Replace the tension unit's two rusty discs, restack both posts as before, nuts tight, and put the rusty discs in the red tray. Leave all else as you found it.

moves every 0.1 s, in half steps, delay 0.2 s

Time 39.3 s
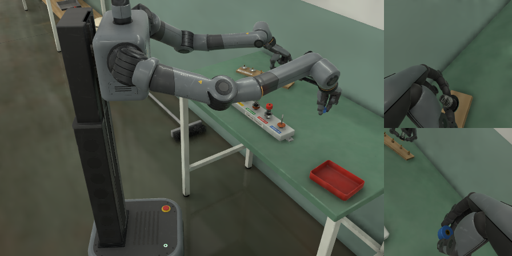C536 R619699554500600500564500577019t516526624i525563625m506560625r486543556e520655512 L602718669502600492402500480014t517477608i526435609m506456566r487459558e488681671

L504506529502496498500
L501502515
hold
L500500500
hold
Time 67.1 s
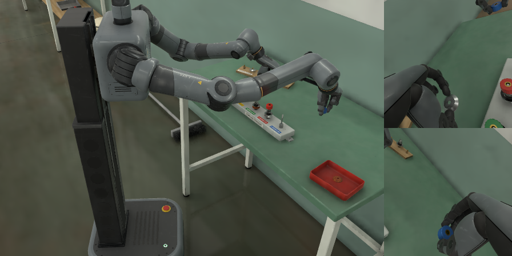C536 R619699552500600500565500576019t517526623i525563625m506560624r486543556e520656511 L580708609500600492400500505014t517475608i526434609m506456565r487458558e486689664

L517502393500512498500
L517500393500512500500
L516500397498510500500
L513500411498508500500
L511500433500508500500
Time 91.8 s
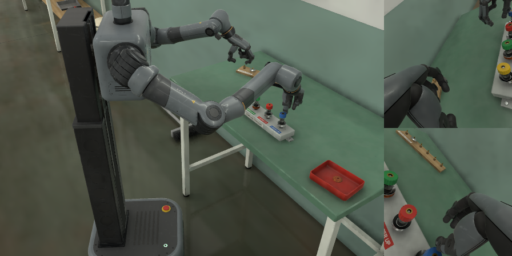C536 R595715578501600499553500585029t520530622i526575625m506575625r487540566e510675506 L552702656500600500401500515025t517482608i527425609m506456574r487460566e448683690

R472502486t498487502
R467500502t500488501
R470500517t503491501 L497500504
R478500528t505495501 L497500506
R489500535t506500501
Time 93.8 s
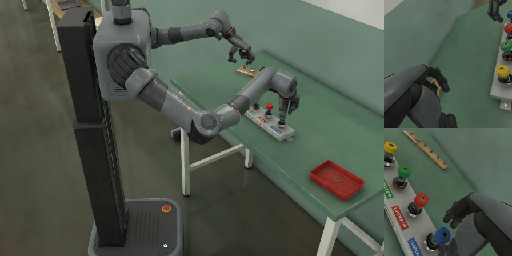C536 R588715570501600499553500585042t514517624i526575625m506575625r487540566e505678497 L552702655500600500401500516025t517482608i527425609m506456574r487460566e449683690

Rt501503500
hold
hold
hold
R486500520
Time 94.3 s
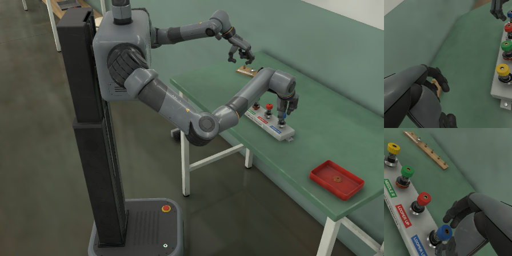C536 R587715570501600500553500585041t517518624i526575625m506575625r487540566e505678496 L552702655500600500401500516025t517482608i527425609m506456574r487460566e449683690

R478502540
R489502555
R512500555
R534500543
R544500523
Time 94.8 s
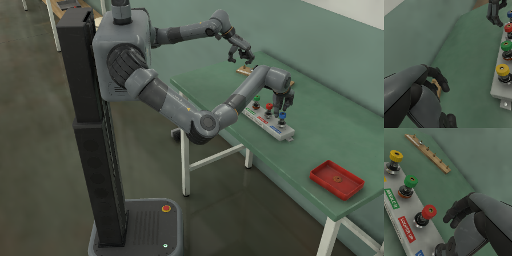C536 R586715580501600499552500585041t517518624i526575625m506575625r487540566e507679502 L552702655500600500401500516025t517482608i527425609m506456574r487460566e449683690

R529500496
R509500475
R508498469 L498498498
R518500471
R519502467t497492501
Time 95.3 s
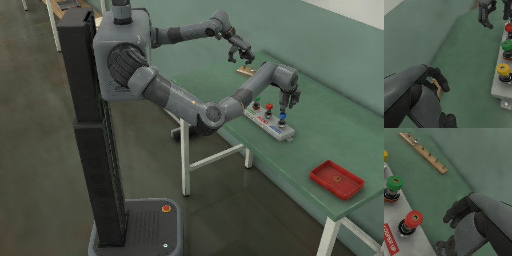C536 R592715580501600500552500585033t520525623i526575625m506575625r487540566e510676506 L552702656500600500401500516025t517482608i527425609m506456574r487460566e449683690

R509504463t496489501 L503500496
R495506462t497487501
R480506469t498485501
R470502486t500488501
R469498502t501493500
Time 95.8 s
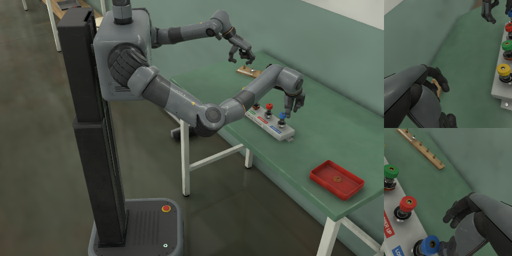C536 R594716573501600499552500585038t514521623i526575625m506575625r487540566e510675503 L552702655500600500401500516025t517482608i527425609m506456574r487460566e449683690

R474498517t502501500 L497500504
R483502523t502506500
R495500527t502508500
R504500529t502511500
R517500528t502514499
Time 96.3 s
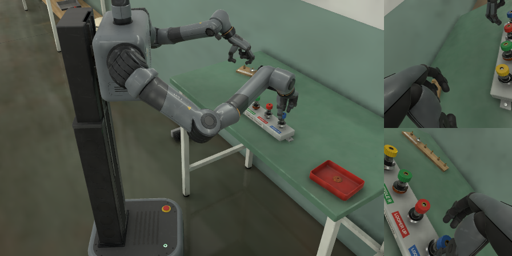C536 R588716575501600499553500585050t515509624i526575625m506575625r487540566e507678501 L552702655500600500401500516025t517482608i527425609m506456574r487460566e449683690

R528498522t501518499
R535500507t497520498 L503504505
R539500487t494519498
R529502469t492509498 L505502497
R509500463t495502499 L504498493
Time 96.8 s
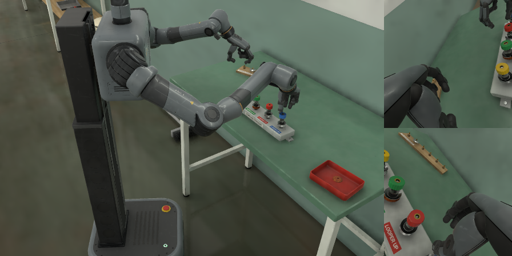C536 R593715580501600499553500585032t520527622i526575625m506575625r487540566e510676506 L551702656500600500401500515025t517482608i527425609m506456574r487460566e448683690

R492500468t497495501
R482500476t500491502 L498498498
R475500491t501489502
R470502498t503488502 L500500502
R467502491t505488502
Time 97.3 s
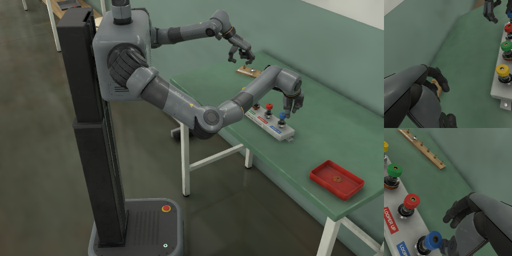C536 R593715572502600499552500585031t513527622i526575625m506575625r487540566e509676502 L552702655500600500401500516025t517482608i527425609m506456574r487460566e449683690

R467502483t507500501i500496499m500496499 L494498501
R482498486t503502500i499494500m500494500
hold
Ri500495500m500495500
Ri499494500m500494500
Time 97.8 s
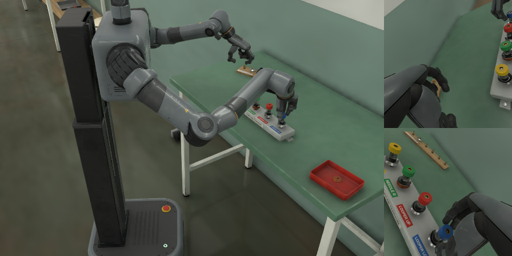C536 R587716569501600500553500585034t517520624i526570625m506570625r487540566e504679496 L552702655500600500401500516025t517482608i527425609m506456574r487460566e449683690

Ri499494500m500494500
Ri500499500m500495500
Rm500494500
Rm500497500
Rt500513498i499491498m500495498r500500499
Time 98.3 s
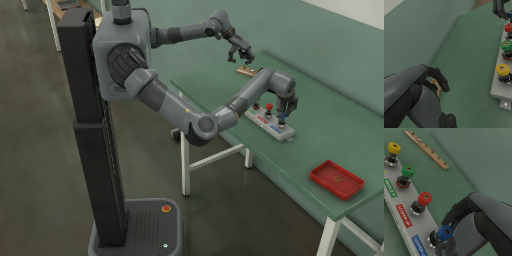C536 R587716570501600500552500585029t517519624i525567625m506563625r487540566e505679496 L552702655500600500401500516025t517482608i527425609m506456574r487460566e449683690

R498500498t502528492i499484495m500489493r500500497
Rt504540484i498477492m500482490
Rt505538482i498476490m500481489r500500497
Rt506539481i498474489m500479489r500500497
Rr500500497
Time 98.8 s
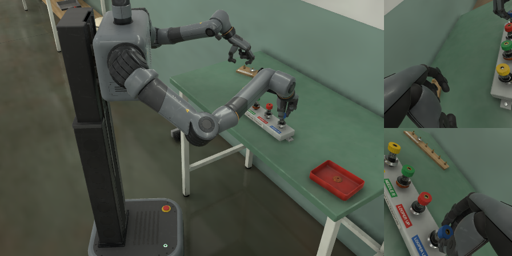C536 R587716570501600500552500585017t516529622i525564625m506560624r487540563e505679496 L552702655500600500401500516025t517482608i527425609m506456574r487460566e449683690

Rr500500497
Rr500500497
hold
hold
R500500498500518500500i498473489r500501499
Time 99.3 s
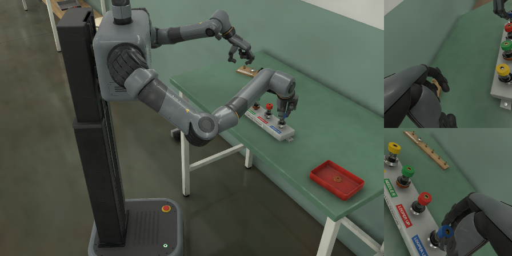C536 R587716570501600500552500585017t516529622i525564625m506560624r487540559e504679496 L552702655500600500401500516025t517482608i527425609m506456574r487460566e449683690

R500500498500534500500
R498500498500542500500
R500500498500542500500r500501499
R500500498500542500500
R500500498500542498500
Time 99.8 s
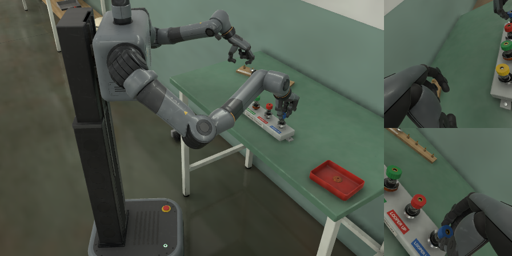C536 R587716570501600500571500571017t516529622i525563625m506560624r487541558e502682496 L552702655500600500401500516025t517482608i527425609m506456574r487460566e449683690

R500500498500542500500
R500500498500542500500
R500500498500542500500
R501500496500542500500t510539481i498475489m500480489r500501499e499508516
R501500496500542500500
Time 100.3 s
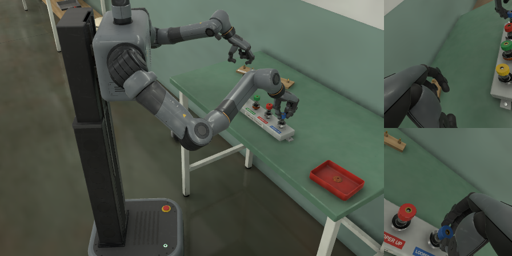C536 R587716570501600500592499539016t513529622i525563625m506560624r487542557e500686499 L552702655500600500401500516025t517482608i527425609m506456574r487460566e449683690

R501500496500540500500
R500500498500530500500t511539481
R500500498500520500500
R500500498500516500500
R500500498500514500500t512540481
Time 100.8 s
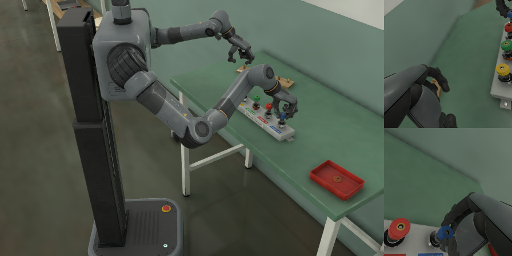C536 R587716570501600500600499507016t513528622i525562625m506560624r486543556e500689505 L552702655500600500401500516025t517482608i527425609m506456574r487460566e449683690

R500500498500514500500
R500500500500496500500
hold
hold
R500500500500500500500t511540480i498474489m500481490
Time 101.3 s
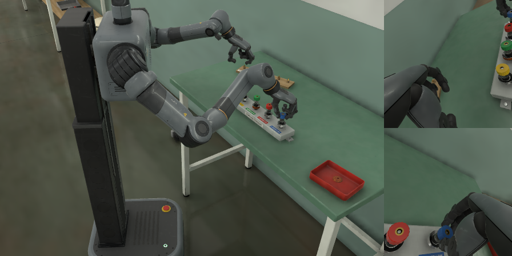C536 R587716570501600500600499503016t515528623i525563625m506559624r486543556e500689506 L552702655500600500401500516025t517482608i527425609m506456574r487460566e449683690

hold
Rt506522493i499486496m500490496
Rt499500500i500499500m500499500
Rt500499500i500501500m500501500
Rt500499499i500501499m500501499
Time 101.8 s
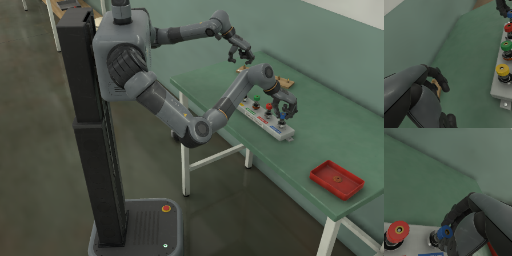C536 R587716570501600500600499503018t515527623i525563625m506560624r486543556e500689506 L552702655500600500401500516025t517482608i527425609m506456574r487460566e449683690

Rt501499499i500502499m500502499
Rt501499500i500503500
Rt501494501i501508500m500510500r500499504
Rt502492501i501509500m500513501r500497506
Rt501495501r500497507
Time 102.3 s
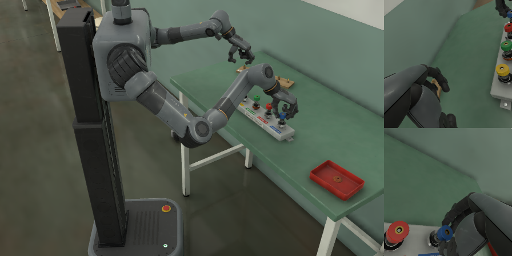C536 R587716570501600500600499503025t515524622i525567625m506563624r486543556e500689506 L552702655500600500401500516025t517482608i527425609m506456574r487460566e449683690

Rr500499506
Rm500501500r500500504
Rt501501500r500501503
R500490500
R500474500r500500501
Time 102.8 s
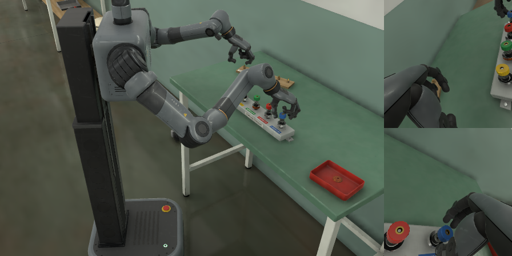C536 R587716570501600500600499503041t516518624i526575625m506575625r487540565e500689506 L552702655500600500401500516025t517482608i527425609m506456574r487460566e449683690

R495460505
R489454516
R479458535500506500500
R467470555500516502500
R457480573500522502500
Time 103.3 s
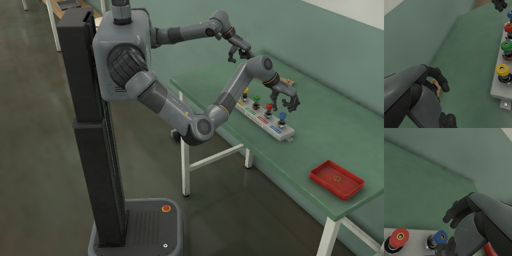C536 R585707573501600500600499501040t517519624i526575625m506575625r487540567e502687509 L552702655500600500401500516025t517482608i527425609m506456574r487460566e449683690

R451486584500524500500e512494564
R446488589500524500500e522476555
R443488591500522502500e531460551
R452490578500520502500e530456545
R464494558500516502500e523464537
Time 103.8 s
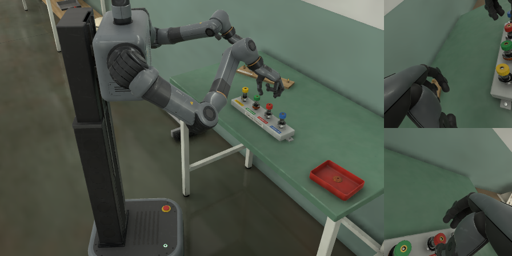C536 R571702596501600500598499480040t517519624i526575625m506575625r487540567e507683524 L552702655500600500401500516025t517482608i527425609m506456574r487460566e449683690

R479496533e514476523
R491496515502502500500e506490509
hold
R500500498500500500500
hold
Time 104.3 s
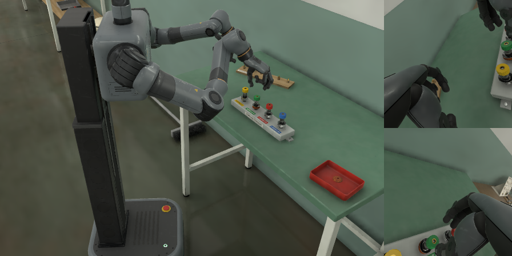C536 R566701605500600500596500472040t517519624i526575625m506575625r487540567e510677529 L552702655500600500401500516025t517482608i527425609m506456574r487460566e449683690

hold
hold
R500518500e502496492
R498540498e505492483
R498554498e511488478
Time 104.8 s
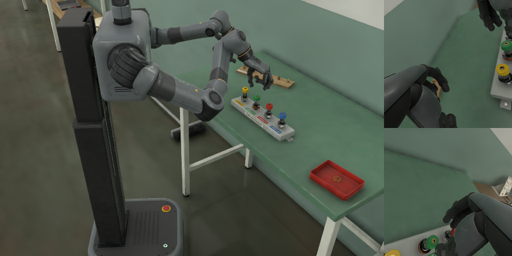C536 R566702605500600500596500472040t517519624i526575625m506575625r487540567e510677529 L552702655500600500401500516025t517482608i527425609m506456574r487460566e449683690

R500558498e505496483
R500546498e499504494
R500532500
R498514500502500500500
R498504500
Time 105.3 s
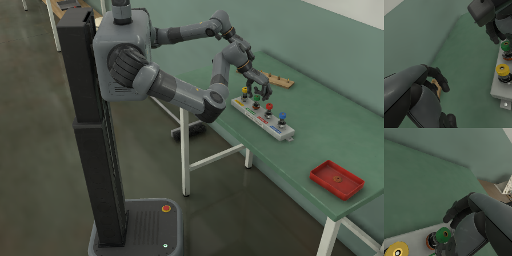C536 R566715604500600500596500472040t517519624i526575625m506575625r487540567e511676526 L552702655500600500401500516025t517482608i527425609m506456574r487460566e449683690

hold
Rt500503500i500497500m500497500
Rt500505500i499495500m500495500
Ri499495500m500495500
Rt500504500i499495500m500495500
Rt500504500i499494500m500495500
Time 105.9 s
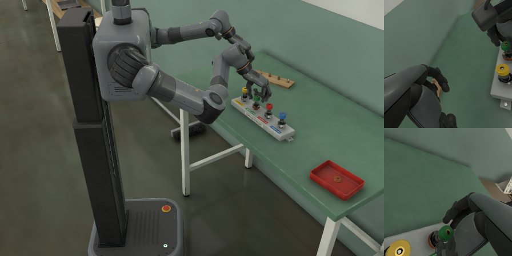C536 R566716604500600500596500472035t517521624i526572625m506572625r487540567e511677525 L552702655500600500401500516025t517482608i527425609m506456574r487460566e449683690

Rt500504500i499494500m500495500
Rt500504500i499494500m500495500
Rt500499500i500499500m500495500
Rm500495500
Rt500508498i499494498m500497498
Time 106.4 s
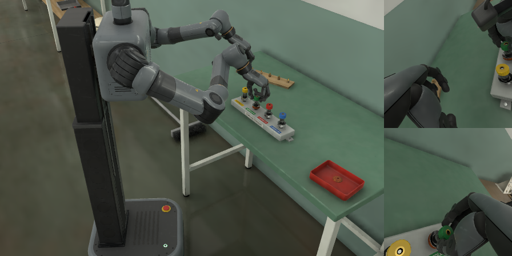C536 R566716604500600500596500472022t517525624i525565625m506563625r487540567e511677525 L552702655500600500401500516025t517482608i527425609m506456574r487460566e449683690

Rt502523493i499487496m500491495r500500497
Rt503531489i499483494m500487493
R500498500500498500500t503529490r500500497
R500498500500488500500r500500497
R500498498500472500500t503529489i499483494m500487494r500500497
R500498500500454500500t503531488i499482494m500486494r500500497
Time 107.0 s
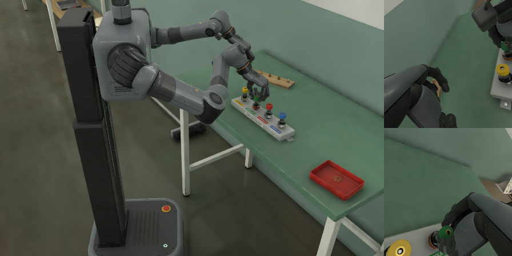C536 R566716604500600500596500474018t517528623i525563625m506561624r487540563e511677525 L552702655500600500401500516025t517482608i527425609m506456574r487460566e449683690

R500498500500438500500t503535486i498480493m500485493r500500497
R500498502500424500500t503538483i498478491m500484492e507480434
R500500502500414500500t501538482m500485492r500501498
R500500502500410500500i498477490r500501498
R500500502500408500500
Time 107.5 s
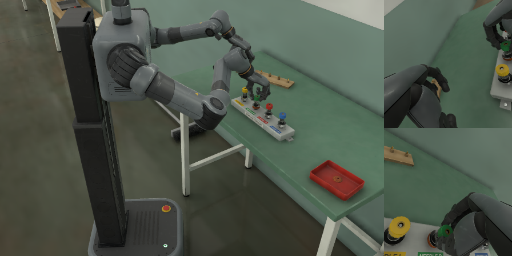C536 R566716604500600500597500526017t521528623i525564625m506559624r487540559e512673510 L552702655500600500401500516025t517482608i527425609m506456574r487460566e449683690

R498500502500412500500t500534485i498479492m500486493r500501499
R498500500500418500500t502537483i498477491m500484492
R498500500500430500500r500501499e517458495
R500500500500446500500m500483491
R500500500500470500500
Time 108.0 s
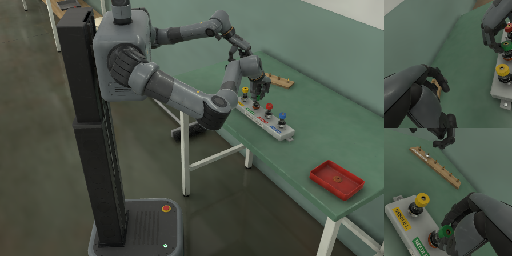C536 R566716604500600500549500587017t516529623i525563625m506561624r487542557e515664502 L552702655500600500401500516025t517482608i527425609m506456574r487460566e449683690

hold
Rt504535485i498479492m500484492r500501500
Rt502528489i499482493m500488494
Rt502527490i499483494m500488495
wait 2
R498502500
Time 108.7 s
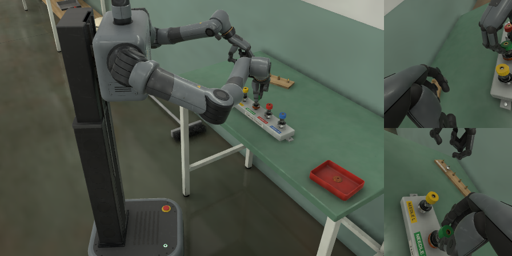C536 R566716604500600500532500595018t516528623i525563625m506561624r486543556e516662503 L552702655500600500401500516025t517482608i527425609m506456574r487460566e449683690

hold
hold
Rt501514496i499491497m500494497
Rt501500500i500499500m500499500
Rt500499500i500501500m500501500
Rt500499500i500501500m500501500
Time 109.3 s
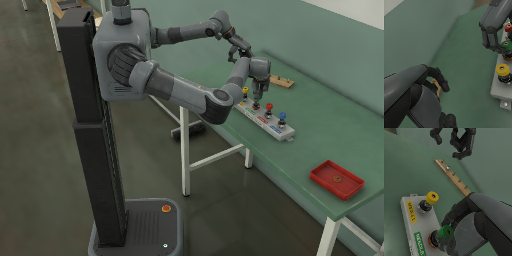C536 R566716604500600500532500595018t516528623i525563625m506562624r486543556e516662503 L552702655500600500401500516025t517482608i527425609m506456574r487460566e449683690

Rt500499500i500502500m500502500
Rt500498500i500503500m500502500
Rt500493500i501508500m500510500r500498504
Rt500493500i501509499m500513499r500497506
Rm500509500r500498507
Ri500502500m500503500r500499506
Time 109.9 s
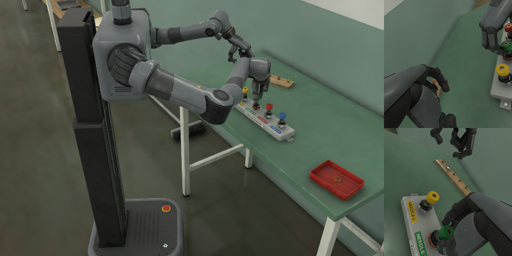C536 R566716604500600500532500595029t516523623i526569625m506567625r486543557e516662503 L552702655500600500401500516025t517482608i527425609m506456574r487460566e449683690

Rm500499500
Rm500499500r500500502
R502498509r500500501
R508496524r500500501
R517496528t501501500
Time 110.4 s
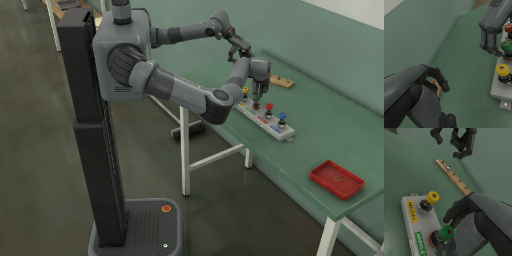C536 R566716604500600500532500595040t516518623i526575625m506575624r487540566e516662503 L552702655500600500401500516025t517482608i527425609m506456574r487460566e449683690

R526498515
R526498513500498500500
R522500521t500510500
R513500529t500511499
R497500534t502512499 L499500504
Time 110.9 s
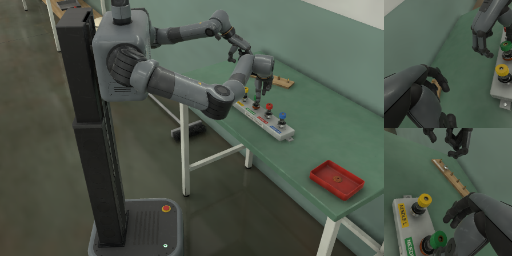C536 R571716608500600499531501595047t516511624i526575625m506575624r487540567e518661511 L552702655500600500401500516025t517482608i527425609m506456574r487460566e449683690

R482498529t504511499
R469498520t505508500
R466500506500502500500t506503500
R469502490t505498501
R480502478t503495501 L501500496
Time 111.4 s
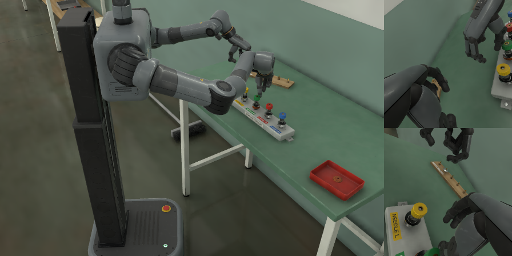C536 R570715615500600500531500595032t515526622i526575625m506575624r487540567e518661515 L552702655500600500401500516025t517482608i527425609m506456574r487460566e449683690

R489502473t500493501
R504502470t498492501
R518502471t496490501
R529502477t495490501
R537502487t492492501 L503500496
